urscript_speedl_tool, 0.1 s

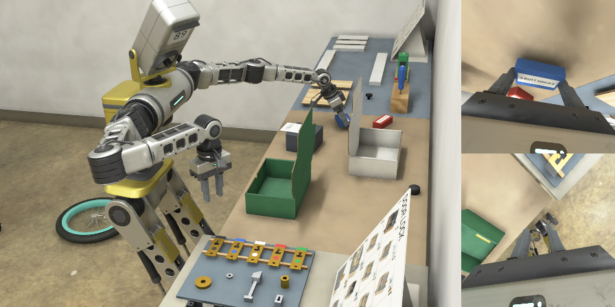R -101 818 1350, -1 100 0, -80 -1 -60, 33. L 411 955 2129, 44 90 4, -8 0 100, 84. Base. Camera 989, -3 46 89, 100 6 0

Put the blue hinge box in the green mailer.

speedl(in_tool([0.000, 0.000, 0.000, 0.00, 0.00, 0.00]), a=5) # right
rq_move(178) # right
speedl(in_tool([-0.064, -0.053, -0.222, 0.12, 0.03, 0.24]), a=5) # left
rq_move(66) # left
set_base([0.000, 0.000, 0.00])
